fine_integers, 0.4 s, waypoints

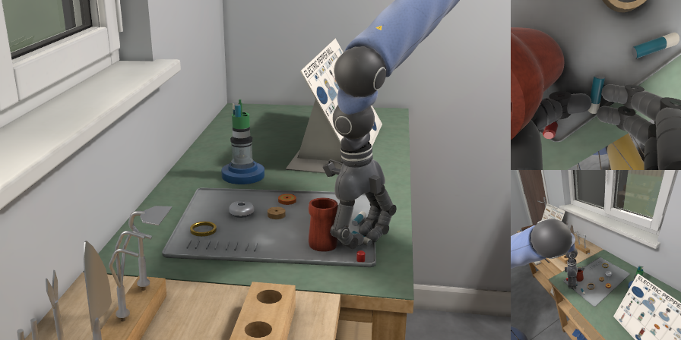R 309 -677 10, -12 1 -99, -97 -19 12, 9, tips 0 -17 159, 15 16 160, -15 12 160. Base. Camera 1051 274 647, -43 -82 -37, -88 48 -3
30859,-67708,1044,23718,-19491,-1591,923,0,-1725,15863,1517,1648,16000,-1517,1248,15999,0,0,0

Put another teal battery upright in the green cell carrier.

30938,-67748,1712,23717,-19493,-1592,0,0,-1419,15693,1517,1339,15916,-1517,1193,15912,-1,-3,0
